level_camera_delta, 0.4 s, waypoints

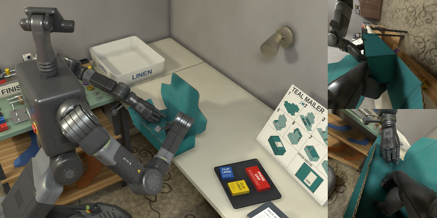R 11 1125 1251, 0 100 3, -29 -3 96, 42, tips 16 18 124, 21 74 125, 5 76 125, -12 77 121, -27 79 109. L -61 1113 1398, 61 70 38, -50 -3 86, 0, tips 13 -39 123, 23 -50 124, 5 -53 126, -12 -54 122, -28 -88 110. Base. Camera 1894, -1 60 80, 100 2 0

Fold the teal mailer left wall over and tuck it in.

R499514497499500500499t498501500i500501501m500501500r500500500l500501500 L502510502500499499500t504480492i498507496m500511494r500506497l500499500 B500500500
